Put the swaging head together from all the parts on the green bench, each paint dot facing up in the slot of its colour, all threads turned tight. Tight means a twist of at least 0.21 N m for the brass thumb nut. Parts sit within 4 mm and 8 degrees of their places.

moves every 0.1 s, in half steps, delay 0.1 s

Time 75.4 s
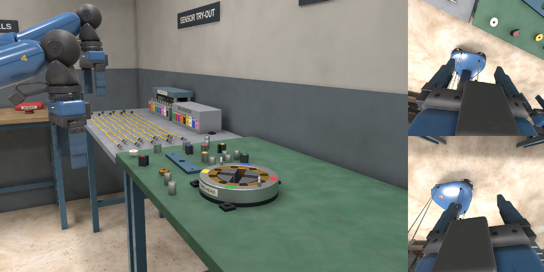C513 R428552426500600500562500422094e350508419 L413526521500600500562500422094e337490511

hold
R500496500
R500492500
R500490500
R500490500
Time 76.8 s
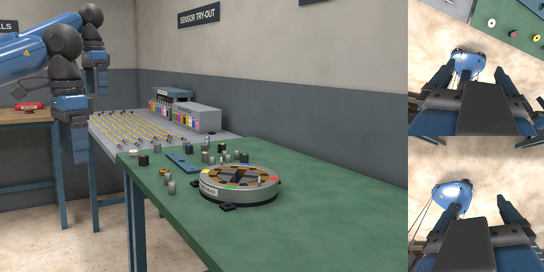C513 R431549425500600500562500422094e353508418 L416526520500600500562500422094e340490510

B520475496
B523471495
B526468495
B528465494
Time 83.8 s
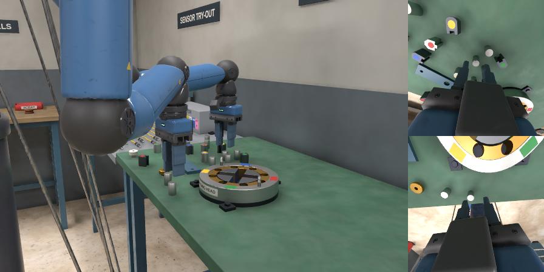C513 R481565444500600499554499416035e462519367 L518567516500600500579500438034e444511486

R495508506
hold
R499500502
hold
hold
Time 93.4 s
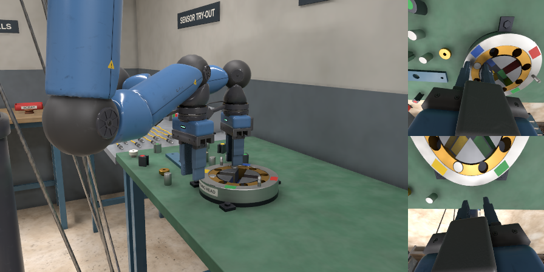C513 R493564435500600500561500421034e457518364 L521566470500600500527500404029e441514471

R486500522 L513498588499562502505
R473500543 L516500609500576500500
R459500565 L518500622500586500500
R448500584 L519500628500592500500
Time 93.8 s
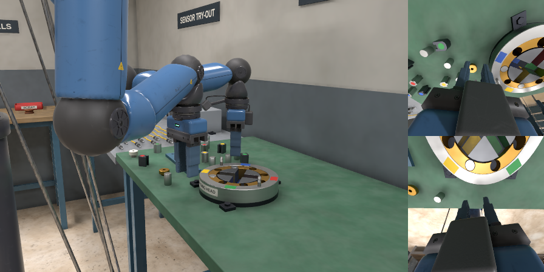C513 R489564441500600500561500421034e460518367 L524565491500600500478500402029e444512477

R445500587 L517500621500588500500
R450506576 L514500602501574498500
R461510557 L509502574501554498500
R478512531 L506506542503532500500
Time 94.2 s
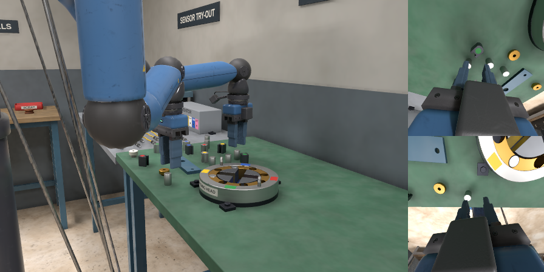C513 R478565459500600500562499421034e466520380 L527566515500600499427499432034e451507487

R491510513 L502506515503516500500
R497506503 L500502503
hold
hold
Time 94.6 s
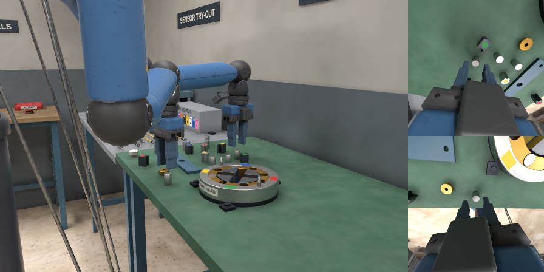C513 R476567462500600500561500421034e466520384 L528567519500600500420500441034e453506490

hold
hold
R500510500 L500510500
R502520501 L501522498
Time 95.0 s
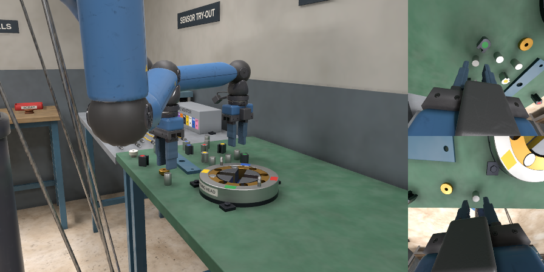C513 R476567462500600500561500421034e466520383 L528567519500600500420500440034e453506489

R502526501 L500528500
R500528500500500500466 L500526500500500500466
R500520500 L500518500
R500508500 L500508500
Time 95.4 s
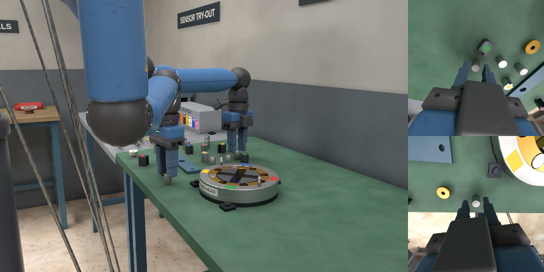C513 R476573462500600500561500421034e466520383 L528573519500600500420500440034e454505490

L500502500
hold
hold
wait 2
R506480500
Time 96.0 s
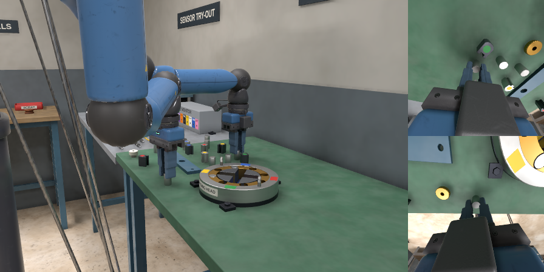C513 R476573462500600500561500421019e466520383 L528573519500600500420500440019e454505490

R516458500500498500500
R541440501500496500500
R570436502500496500500
R594456502500496500500
